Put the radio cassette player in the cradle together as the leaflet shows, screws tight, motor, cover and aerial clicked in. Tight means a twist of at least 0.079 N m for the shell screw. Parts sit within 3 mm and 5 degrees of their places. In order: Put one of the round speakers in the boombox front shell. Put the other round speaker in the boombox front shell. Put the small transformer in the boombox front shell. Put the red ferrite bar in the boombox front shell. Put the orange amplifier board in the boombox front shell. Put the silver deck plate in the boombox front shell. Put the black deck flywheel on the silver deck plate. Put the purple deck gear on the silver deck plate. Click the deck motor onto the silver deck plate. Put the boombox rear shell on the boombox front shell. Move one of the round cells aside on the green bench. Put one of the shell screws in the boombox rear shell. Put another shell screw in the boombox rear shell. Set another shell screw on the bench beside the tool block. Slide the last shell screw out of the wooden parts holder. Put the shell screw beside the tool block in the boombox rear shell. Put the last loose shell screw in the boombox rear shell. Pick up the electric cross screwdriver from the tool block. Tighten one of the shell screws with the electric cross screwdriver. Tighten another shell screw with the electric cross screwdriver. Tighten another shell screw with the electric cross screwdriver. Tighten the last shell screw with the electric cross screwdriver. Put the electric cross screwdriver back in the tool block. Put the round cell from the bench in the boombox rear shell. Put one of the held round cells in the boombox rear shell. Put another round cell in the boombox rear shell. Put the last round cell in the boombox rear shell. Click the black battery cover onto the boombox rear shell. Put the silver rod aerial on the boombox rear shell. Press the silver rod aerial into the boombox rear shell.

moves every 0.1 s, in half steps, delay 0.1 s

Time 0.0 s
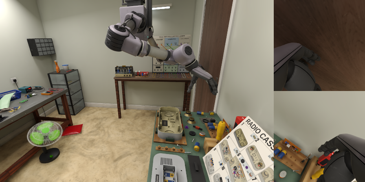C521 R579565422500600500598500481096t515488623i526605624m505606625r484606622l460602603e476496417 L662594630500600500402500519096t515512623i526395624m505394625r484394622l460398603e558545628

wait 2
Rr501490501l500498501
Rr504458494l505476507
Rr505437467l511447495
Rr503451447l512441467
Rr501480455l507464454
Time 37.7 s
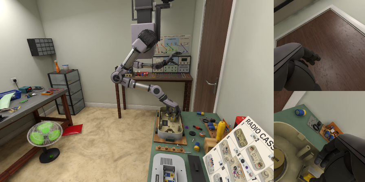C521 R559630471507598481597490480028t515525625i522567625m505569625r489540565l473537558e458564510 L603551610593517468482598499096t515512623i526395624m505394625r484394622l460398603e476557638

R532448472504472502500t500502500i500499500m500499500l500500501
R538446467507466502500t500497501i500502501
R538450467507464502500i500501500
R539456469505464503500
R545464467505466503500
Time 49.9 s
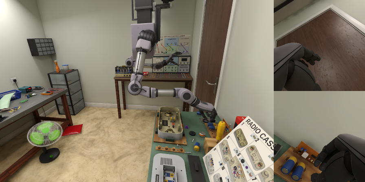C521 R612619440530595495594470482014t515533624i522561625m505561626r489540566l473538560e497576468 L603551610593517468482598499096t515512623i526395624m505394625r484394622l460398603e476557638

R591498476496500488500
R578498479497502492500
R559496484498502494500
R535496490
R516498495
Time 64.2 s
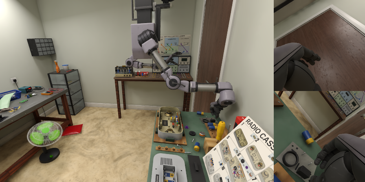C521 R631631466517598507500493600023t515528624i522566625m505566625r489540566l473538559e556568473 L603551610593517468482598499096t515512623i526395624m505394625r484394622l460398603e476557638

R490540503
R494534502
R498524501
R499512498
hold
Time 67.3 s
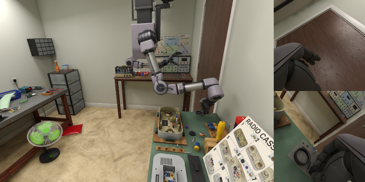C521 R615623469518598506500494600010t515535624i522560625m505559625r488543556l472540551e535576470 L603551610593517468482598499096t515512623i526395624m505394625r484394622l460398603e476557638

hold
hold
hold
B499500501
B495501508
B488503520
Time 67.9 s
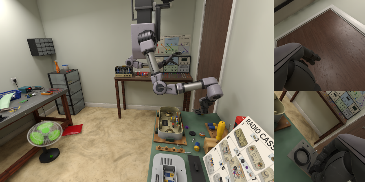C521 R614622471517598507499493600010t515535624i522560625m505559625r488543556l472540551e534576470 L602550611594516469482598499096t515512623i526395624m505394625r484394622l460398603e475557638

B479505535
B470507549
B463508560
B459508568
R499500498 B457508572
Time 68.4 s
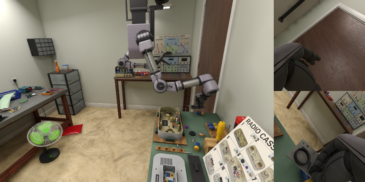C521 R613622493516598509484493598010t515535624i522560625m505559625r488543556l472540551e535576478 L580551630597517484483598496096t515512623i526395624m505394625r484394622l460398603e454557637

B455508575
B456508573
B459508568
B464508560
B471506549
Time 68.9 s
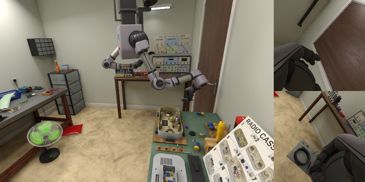C521 R604622531513598513457493590010t515535624i522560625m505559625r488543556l472540551e533576495 L533551653598517512484598491096t515512623i526395624m505394625r484394622l460398603e407557622

B479504535
B488503520
hold
hold
hold
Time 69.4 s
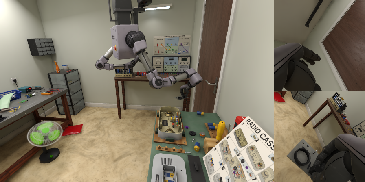C521 R600622540512598514451493587010t515535624i522560625m505559625r488543556l472540551e531576499 L521550656597517519485598490096t515512623i526395624m505394625r484394622l460398603e397557617

hold
hold
hold
hold
hold
R496486495
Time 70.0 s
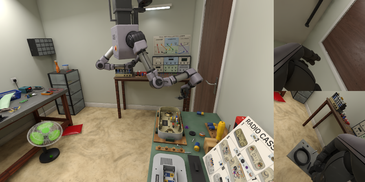C521 R600622539512598514451493587010t515535624i522560625m505559625r488543556l472540551e531576499 L521551656597517519485598490096t515512623i526395624m505394625r484394622l460398603e398557617

R491470489t501517494
R480464468500496500500
R465468446500488500500
R451480429500478500500
R447492420501468502500
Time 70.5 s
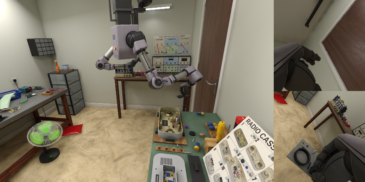C521 R595615531512598515445494584010t515535624i522560625m505559625r488543556l472540551e527573485 L521551656597517518485598490096t515512623i526395624m505394625r484394622l460398603e397557617

R443498415501466502500
R439498410501466502500
R434500404498464501500
R437500404498466501500
R439500408501466502500
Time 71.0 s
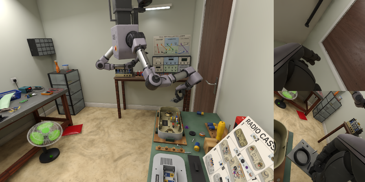C521 R578615508506598517422494563010t515535624i522560625m505559625r488543556l472540551e520560461 L521551656597517518485598490096t515512623i526395624m505394625r484394622l460398603e397557617

R437500407501466502500
R437500407498466501500
R437500407498466501500
R440500412501466502500
R444502417501466502500
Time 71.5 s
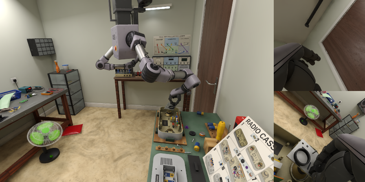C521 R562615486501598518408494539010t515535624i522560625m505559625r488543556l472540551e516541445 L521551656597517518485598490096t515512623i526395624m505394625r484394622l460398603e397557617

R450516425498472501500
R457534437498482501500
R471552457500490500500
R484558477
R493548495
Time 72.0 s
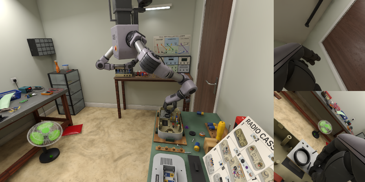C521 R550623467497598519402493518010t515535624i522560625m505559625r488543556l472540551e511535441 L521551656597517519485598490096t515512623i526395624m505394625r484394622l460398603e397557617

R497530500
R500514500
hold
hold
R500500500498500501500
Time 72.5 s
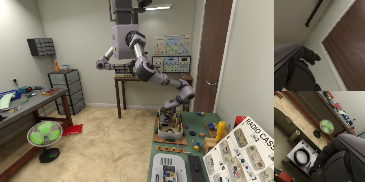C521 R549629467497598519402493518010t515535624i522560625m505559625r488543556l472540551e508542444 L521551656597517519485598490096t515512623i526395624m505394625r484394622l460398603e398557617

hold
hold
R502500499498498501500
R504502499500496503500
R503506500500496503500
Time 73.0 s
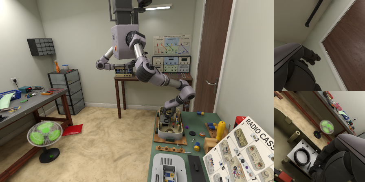C521 R549629467495598518402492517010t515535624i522560625m505559625r488543556l472540551e508544445 L521551656597517519485598490096t515512623i526395624m505394625r484394622l460398603e398557617

R503510500498496504500
R502510499
R500508500
R500504500
R500502500
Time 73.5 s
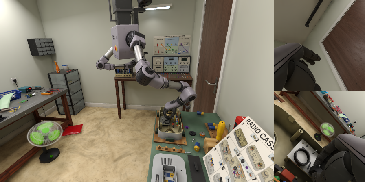C521 R549631467493598517402490515010t515535624i522560625m505559625r488543556l472540551e508549449 L521551656597517519485598490096t515512623i526395624m505394625r484394622l460398603e398557617

hold
hold
hold
R500502500
R500506500
R500508500
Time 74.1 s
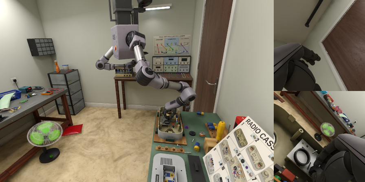C521 R549632467493598517402491515010t515535624i522560625m505559625r488543556l472540551e508550449 L521551656597517519485598490096t515512623i526395624m505394625r484394622l460398603e398557617

R500506500
R500504500
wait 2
Rt501509498i500495499m500495498
Rt501500500i500499500m500499500
Rt500499500i500501500m500501500
hold
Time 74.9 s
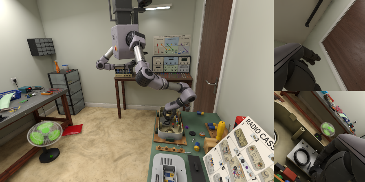C521 R549633467493598517402490515012t515534624i522561625m505560626r488543556l472540551e508551450 L521551656597517519485598490096t515512623i526395624m505394625r484394622l460398603e398557617

Rt500500499i500501500m500501500
Rt500499500i500501500m500501500
Rt500496500i500504500m500504500
hold
Ri500502500
hold
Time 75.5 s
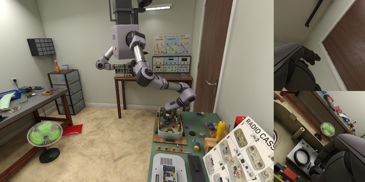C521 R549633467493598517402490515020t515531624i522565625m505565626r488543556l472540551e507551450 L521551656597517519485598490096t515512623i526395624m505394625r484394622l460398603e398557617

Ri500499500
Rt500498500
hold
Rt499497501
hold
R502496499
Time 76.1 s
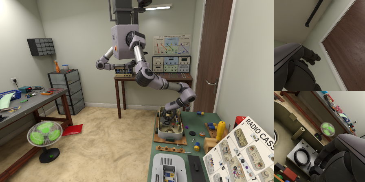C521 R549633467493598517402490515020t515530624i522564625m505565626r488543556l472540551e508551450 L521551656597517519485598490096t515512623i526395624m505394625r484394622l460398603e398557617

R502486499t499497500
R500470500
R500454500
R500446500t501500500i500501500r500499503l500499503
R502448499t501501500r500499505l501498505
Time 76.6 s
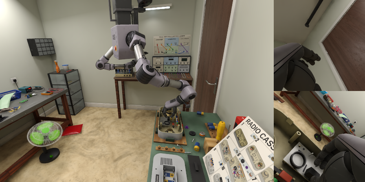C521 R549627467493598517402491515023t514527624i522564625m505565626r488543556l472540551e509544445 L521551656597517519485598490096t515512623i526395624m505394625r484394622l460398603e397557617

R500460500r500499505l501498506
R498474501r500499506
R498486501r500499505l500500503
Rr500499504l500500502
hold
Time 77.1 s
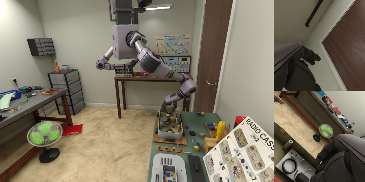C521 R549618467493598517402491515022t515528624i522565625m505565626r489541564l473538558e515528438 L521551656597517519485598490096t515512623i526395624m505394625r484394622l460398603e397557617

hold
Rt500499501i500502501m500500499
Rt500491502i501512502m500493494
Rt500477502i502525502m500481477
Rt500467499i503532499m500480462
Rt500470497i502526497m500489464
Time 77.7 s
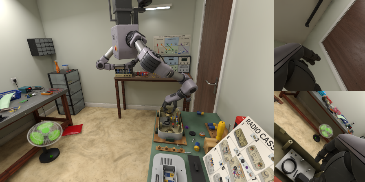C521 R549618467493598517402490515040t515512627i524585628m505550608r489540566l473538559e515528438 L521551656597517519485598490096t515512623i526395624m505394625r484394622l460398603e398557617

Rm500497477
Rm500499490
Rm500500494
hold
hold
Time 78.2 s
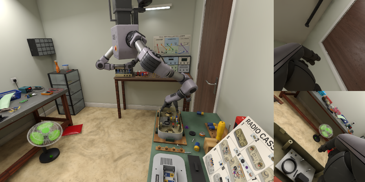C521 R549618467493598517402490515071t515488623i526605625m505543576r489540566l473538559e515528438 L521551656597517519485598490096t515512623i526395624m505394625r484394622l460398603e398557617

R504500499499504498500t501507501i500497501
R509500498496510498500t500511501i499494501
R516500495492518496500t500512501i499491501
R522500493489526496500t500511500i499490500
R527498492486532496500t500511500i499490500
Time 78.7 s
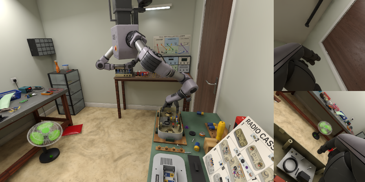C521 R552618466496599513403493525055t515500624i525596626m505544575r489540566l473538559e516526438 L521551656597517519485598490096t515512623i526395624m505394625r484394622l460398603e398557617

R527498492485534494500t500506500i499490500
R527500492485534494500t500506500i499490500
R529500492487534493500t500504500i500499500
R531500494487534493500t501511500i500495500m500500498r500500499l500500499
R529500492485534494500t500501500i500498500m500500499r500500501l500500501
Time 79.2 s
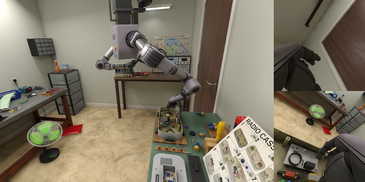C521 R559618464503600501414502551038t515511624i524583626m505544575r489540566l473538559e519521437 L521551656597517519485598490096t515512623i526395624m505394625r484394622l460398603e398557617

R527500492486534496500t500501500i500497500r500500501
R528500493486534496500t500509499i499489499m500500498r500500498l500500499
R529500492485534494500t500498500i500499500m500500501r500500499l500499500
R528500493487534493500
R528500493485534494500r500500501l500500501
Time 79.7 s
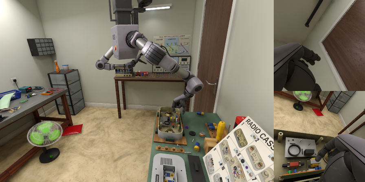C521 R567618461505599485437515576029t515516624i523577626m505543573r489540565l473537559e522516437 L521551656597517519485598490096t515512623i526395624m505394625r484394622l460398603e398557617

R528500493485534494500r500500501
R525502496485534494500
R525500493485534494500
R527500492487534493500
R529502492487534493500
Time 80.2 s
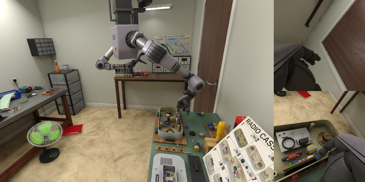C521 R574618458503595470464529589035t515512624i523580626m505544574r489540566l473537560e522516437 L521551656597517519485598490096t515512623i526395624m505394625r484394622l460398603e398557617

R533502490485534494500
R534502488485534494500
R534500485484534492500
R533500487485532494500
R530502486485534494500
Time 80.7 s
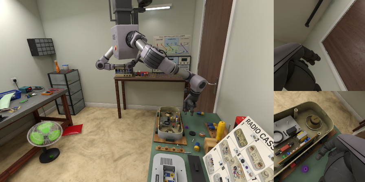C521 R582618454497590457495543590035t515512624i523580626m505544574r489540566l473537560e519527439 L521551656597517519485598490096t515512623i526395624m505394625r484394622l460398603e398557617

R527502489485534494500
R523500487483534495500
R521500488483534495500
R518500484485532494500
R514500479485530494500
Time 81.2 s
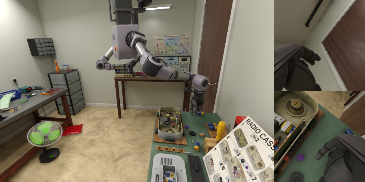C521 R588618451486585449522553582035t515512624i523580626m505544574r489540566l473537560e517536442 L521551656597517519485598490096t515512623i526395624m505394625r484394622l460398603e398557617

R507500477488526494500
R499500483491522495500
R497500487492514496500
R498500494496508498500
R499502498
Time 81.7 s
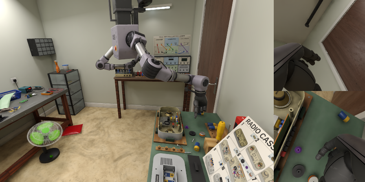C521 R589617446478580444541559569035t515512624i523580626m505544574r489540566l473537560e517537443 L521551656597517519485598490096t515512623i526395624m505394625r484394622l460398603e398557617

hold
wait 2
B499499501
B496498503
B492496506
B487493509
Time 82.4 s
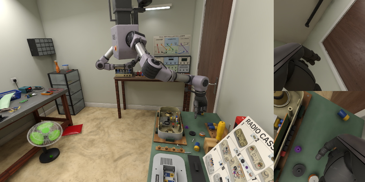C521 R589618445478580444542560569035t515512624i523580626m505544574r489540566l473537560e516537443 L521550656597516519485598490096t515512623i526395624m505394625r484394622l460398603e397557616

B482491513
B477488517
B473486520
B468484523
B465482526
